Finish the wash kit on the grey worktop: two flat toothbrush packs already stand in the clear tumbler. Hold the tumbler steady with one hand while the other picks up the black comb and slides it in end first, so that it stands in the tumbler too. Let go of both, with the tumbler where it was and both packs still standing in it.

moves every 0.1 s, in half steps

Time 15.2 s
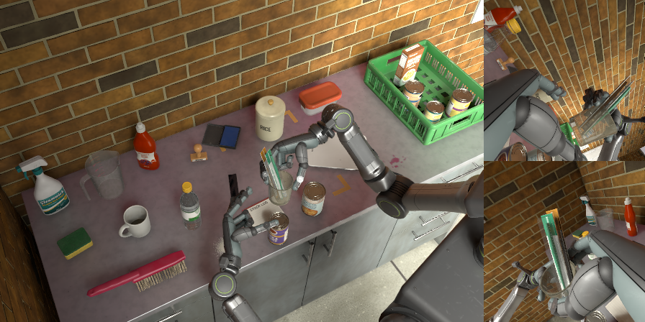C552 R526796459476550417404500527062t518516648i528596649m507595649r488551567l474550561e618829467 L510812448580474554556500417112t518510648i528381650m508379649r488453579l475454570e536849334

Rt503524496 L504496498
hold
L504496498
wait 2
L515494506t500496500i501500499m500503500
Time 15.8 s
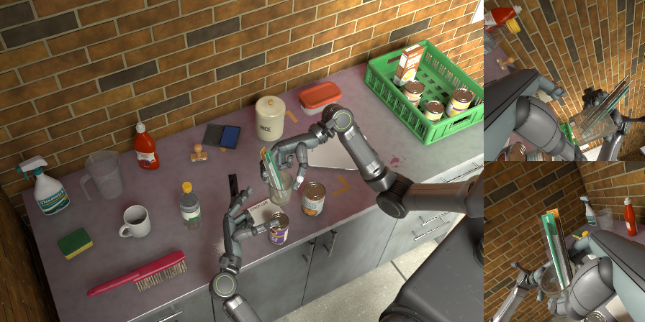C552 R526796459476550417404500527062t518516648i528596649m507595649r488551567l474550561e618829467 L511812448580474554556500417112t518510648i528381650m508379649r488453579l475454570e536849334

L527490514t500494500i501501499m500504500
L540486523t500495500i500500499m500504500
L549484528t500495500i500497498m500504500
L552482531500502500500t500495500i500496498m500504500
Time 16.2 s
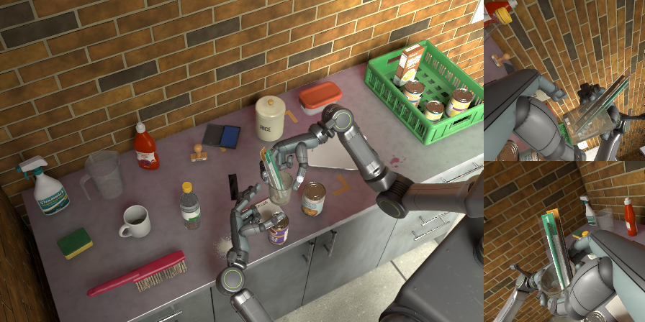C552 R526796459476550417404500527062t518516648i528596649m507595649r488551567l474550561e618829467 L517810452580474554556500417099t518502648i528387652m508384649r488453579l475454570e541850338

L551482532t500495500i501495498m500504500
L546482529t500495500i501490498m500505500
L539484524t500495500m500505500
L527488514500500500500t500495500i500492498m500505500
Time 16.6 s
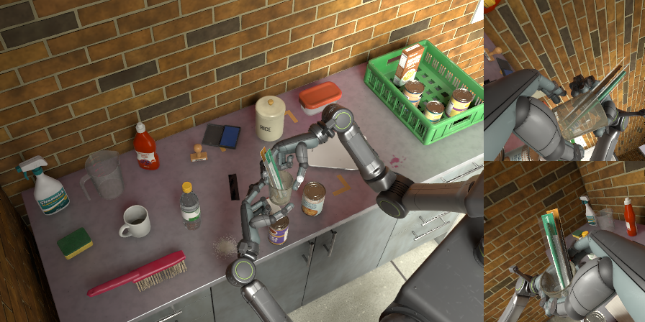C552 R526796459476550417404500527062t518516648i528596649m507595649r488551567l474550561e618829467 L524808457580474554556500417093t518496648i528380650m508390649r488453579l475454570e548850344

L515494506t500496500m500505500
Lt500496500m500505500
R502498497 Lt500496500m500505500
Lt500496500m500505500
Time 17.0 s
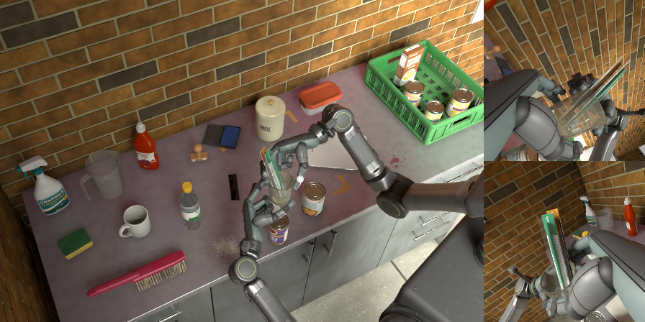C552 R526796459476550417404500527062t518516648i528596649m507595649r488551567l474550561e618829467 L525807458580474554556500417086t518491648i528378649m507397649r488453579l475454570e549850345

Lt500496500m500505500
Lm500505500
Lt499497500m500505500
Lt499497500m500505500
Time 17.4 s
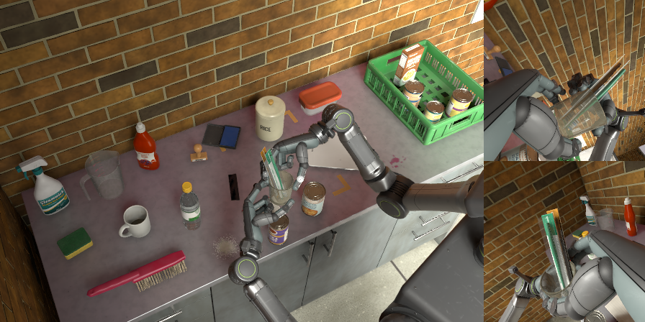C552 R526796459476550417404500527062t518516648i528596649m507595649r488551567l474550561e618829467 L525807458580474554556500417079t518487648i528378649m507403649r488453579l475454570e549850345

Lt500497500m500505500
Lt500497500m500505500
Lt500497500m500506500
Lm500506500
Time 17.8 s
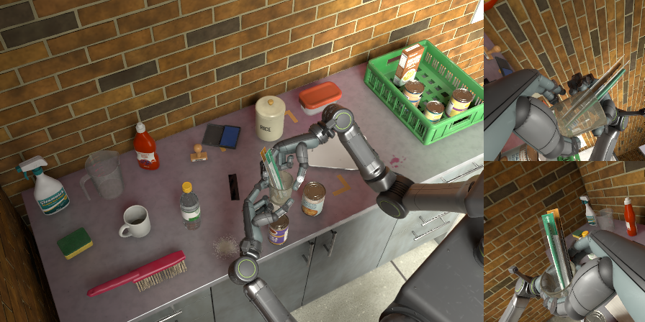C552 R526796459476550417404500527062t519516648i528596649m507595649r488551567l474550561e618829467 L525807458580474554556500417074t518484648i528378649m507409650r488453579l475454570e549850345

Li500502501m500502499
Lt501489499i500506502m500505498r500499497l500499498
Lt501480497i500510503m500509497r500500496l501499497
Lt501478497i499509502m500510497l501499497
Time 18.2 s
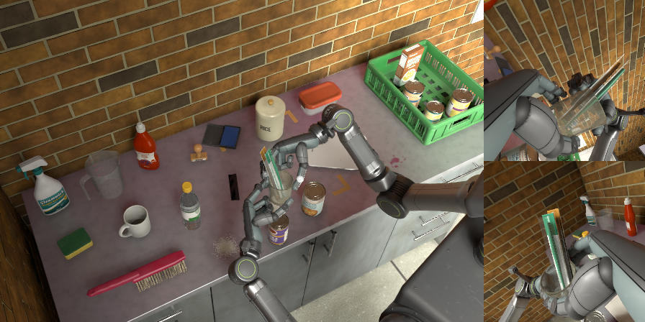C552 R526796459476550417404500527062t518516648i528596649m507596649r488551567l474550561e618829467 L525807458580474554555500417068t518482648i528384651m507409649r488452576l475453569e549850345

Rt501524496i500489499 Lt501479497i499508501m500513497r500500496l501499497
Li500504500l500499497
Li500500499m499514497r500500497l500500497
Lr500499497l500499497
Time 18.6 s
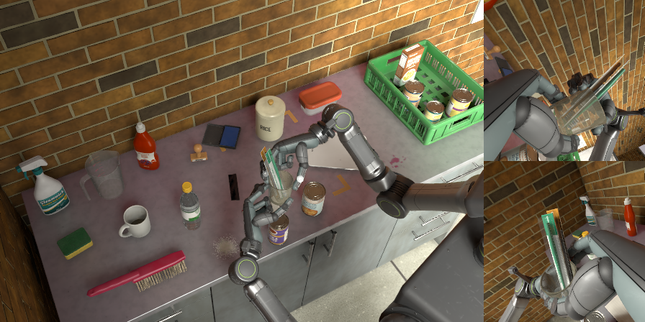C552 R526796459476550417404500528062t518517648i529597649m508596649r488551567l474550561e618829467 L525807458580474554556500417060t518481648i527398653m508408649r489452572l475452564e549850345

Lr500499497
Rt501512499i500494500m500493499 Lr500499497l500499497
Rt501500500i500499500m500499500
R502498497t500499500i500501500m500501500 Li501495498r499499498l500499498
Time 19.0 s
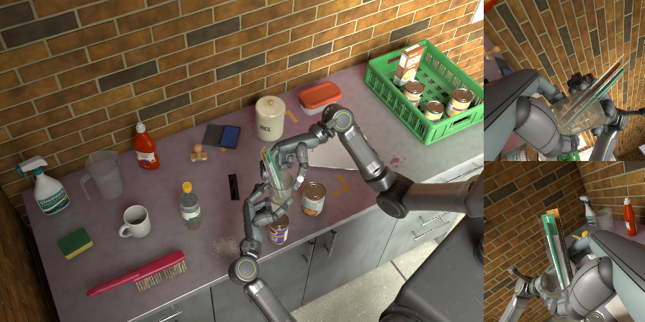C552 R526796459476550417404500528064t518515648i529598649m508597650r488551567l474550561e618829467 L525807457580474554556500417060t517481648i527398653m507408649r489451568l474451561e549850345

hold
Rt500499500i500501500
Rm500501500 Li500495498r500498499
Rt500495500i500504500m500504500r500500501
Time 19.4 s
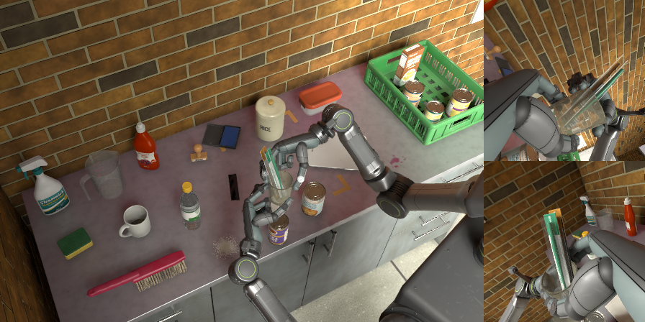C552 R526796459476550417404500528067t518514648i529599649m507599650r488551567l474550561e618829467 L525807458580474554556500417059t518480648i527398653m507408649r488449567l474450560e549850345

Rt500492500i500509500m500508500r500497503l500500503
Rt500490500i499511500m500511499r500498507l501497506 Lt501480496i501496498m500516496
Ri499506500m500506500r500499505l501497507
Ri500500499m500502500r500500503
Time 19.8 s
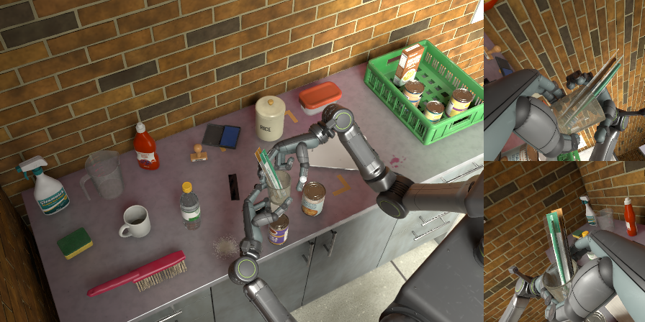C552 R526796459476550417404500527088t518504648i528610649m508609649r488549573l474547567e618829467 L525807458580474554556500417060t519479648i528395652m507408649r488449567l474450560e549850345

Ri500498500m500499500r500500502
R504492508r500500502l500500502
R509482526r500500502
R517466550r500500502l501500502
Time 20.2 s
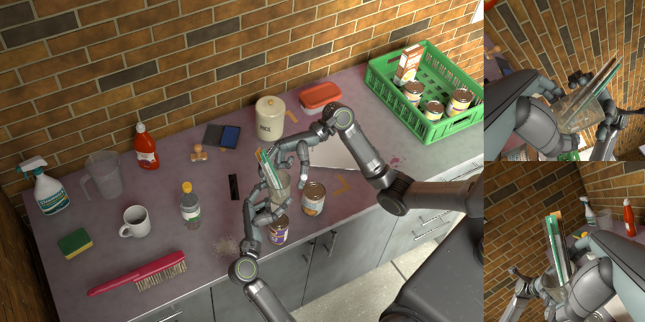C552 R526795460476550416404500527087t518503648i528608649m508608649r488549575l474547570e619828469 L525807457580474554556500417060t519479648i528394651m507408649r488449567l474450560e549850345

R526452576r500500502 Lt499482497
R529444582r500500502
R524450575
R518462551r500499502
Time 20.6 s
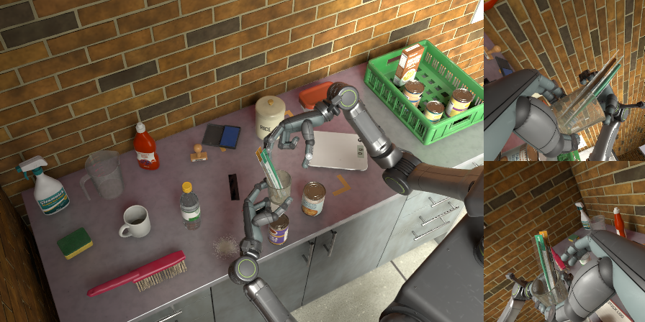C552 R530788473476550417404500527087t518503648i528608649m508608649r488548577l475547571e624820482 L525807458580474554556500417060t519479648i528394651m507408649r488449567l474450560e549850345

hold
Lt498482497
hold
R501498498
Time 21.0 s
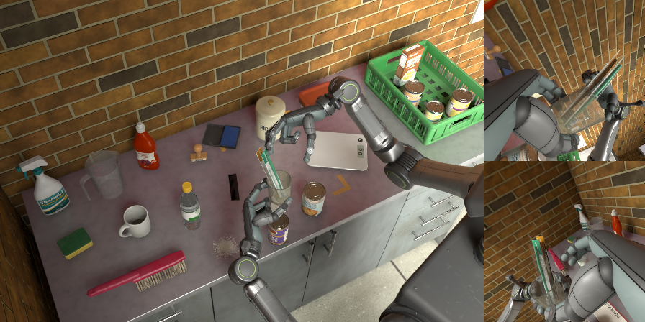C552 R531785477476550417404500527087t518503648i528608649m508608649r488548579l475547571e625817486 L525807458580474554556500417061t518479648i528394651m507408649r488449567l474450560e549850345

hold
hold
Rt500499500i499502500m499493499
Rt500494500i496508500m498473489
Rt500488500i492513499m499450464
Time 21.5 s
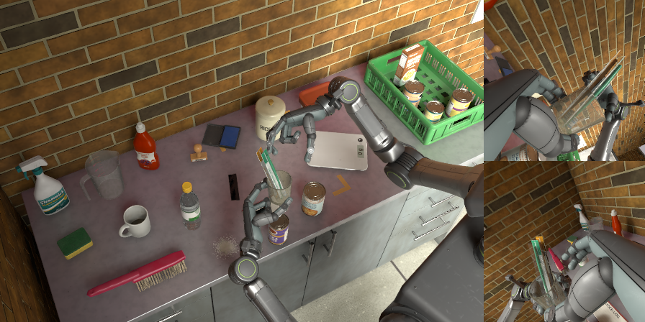C552 R531785477476550417404500527084t518499648i525614650m506587642r488548579l475547571e625817486 L525807458580474554556500417061t518479648i528394651m507408649r488449567l474450560e549850345

Rt500486499i492512498m501455447
hold
Ri498503499
Rm500499493
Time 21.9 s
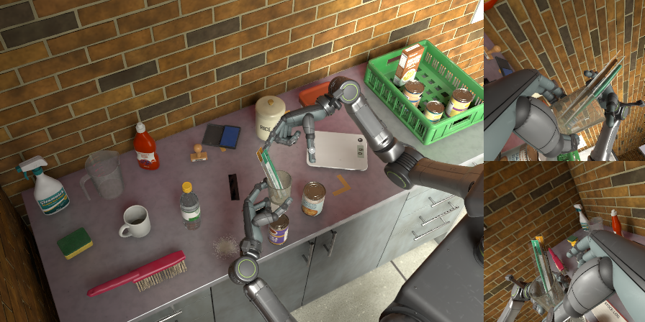C552 R531785477476550417404500527082t517487647i519624648m507551593r488548579l475547571e625817486 L525807458580474554556500417061t518479648i528394651m507408649r488449567l474450560e549850345

Rm500500495 Lt498481497m501517496
hold
hold
R491514503510498500500t500506501i499491502
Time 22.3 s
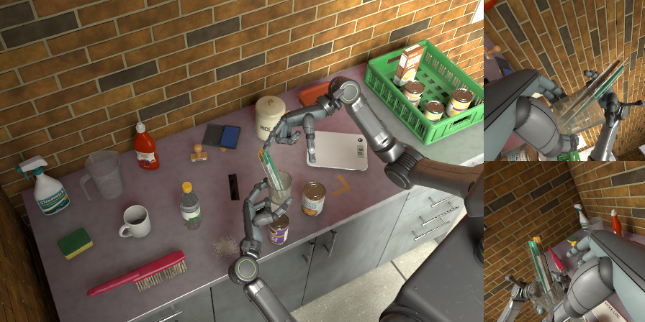C552 R531785477476550417404500527082t518488647i518624648m507552589r488548579l475547571e625817486 L525807458580474554556500417061t517480648i528394651m508408650r488449567l474450560e549850345

R477532509518494498500t500509501i499488502
R459558518531490497500t500511501i499486501
R444580525541488497500t500511500i500489500
R436594529548486497500t500511500i500490500
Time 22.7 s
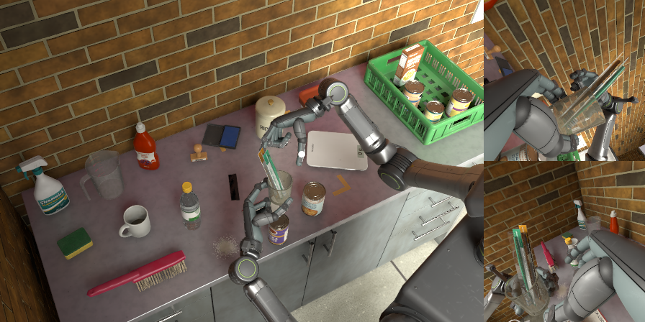C552 R526794480480561423403497523062t518500648i517608649m507552589r488548579l475547571e620816484 L525807458580474554556500417061t517480648i528394651m508408650r488449567l474450560e549850345

R433600531553484497500t500510500i500490496
R433602531554484496500t500509497i500490489
R431602530556484497500t500510491i501490485
R431606530556484497500t501510484i502491485
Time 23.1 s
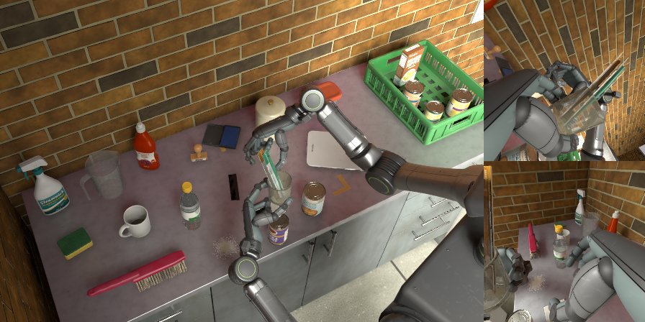C552 R513814487489583445401494511038t518516642i518591636m507552589r488548579l475547571e609814479 L525807458580474554556500417061t517480648i528394651m508408650r488449567l474450560e549850345

R431606530556484497500t501509483i501496492
R431608530556484497500t501504490i501497496 Lt501481497
R433606531556484497500t500503496i500501500
R434606530556484497500t500503501i500498500m500500499r500500499l500500499
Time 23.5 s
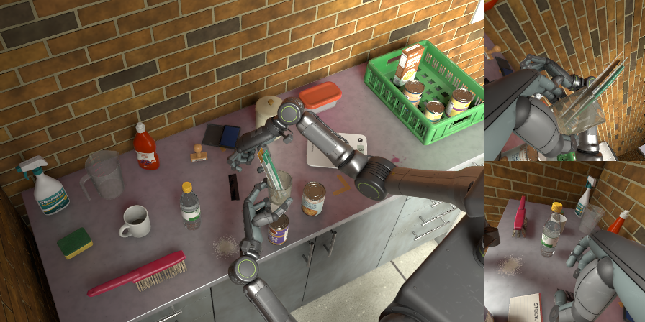C552 R502832494495596471400495499029t519523629i519588630m507552589r488548579l475547571e599812472 L525807458580474554556500417061t517480648i528394651m508408650r488449567l474450560e550850345

R438606528553486497500t500500499i500499500l500499500
R445604523547488498500t500499501i500501500
R455602520539490500500t501505498i501495498m500500498r500501499l500500499
R471600514527492499500t500500499i500500499m500500501r500500501l500501500
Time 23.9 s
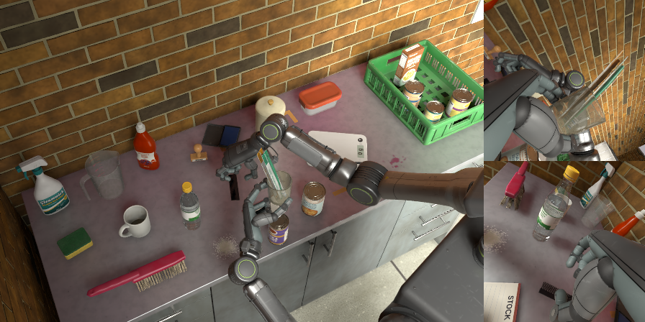C552 R493850499498600494400498491025t520526629i520585629m507552587r488548578l475546570e592809466 L525807457580474554556500417061t518480648i528394651m508408650r488449567l474450560e550850345

R483596510519496501500t500500499i500498499m500500501r500500501
R492584504t500499500i500502501l500500501
R499568502i500501501
R502542501
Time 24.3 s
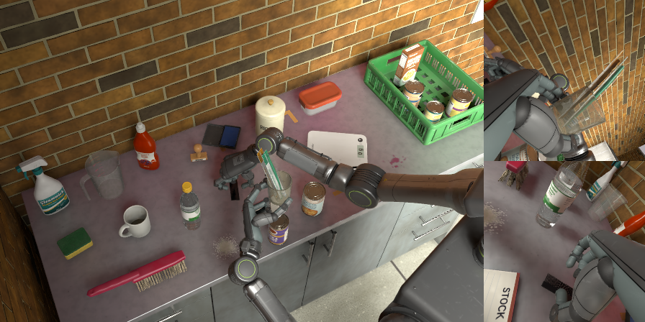C552 R491864500498600500401498489026t519525628i520586630m507552588r488548579l474547571e590809464 L525807458580474554556500417061t518480648i528394651m508408650r488449567l474450560e550850345

R503520499
hold
hold
R504498498
hold
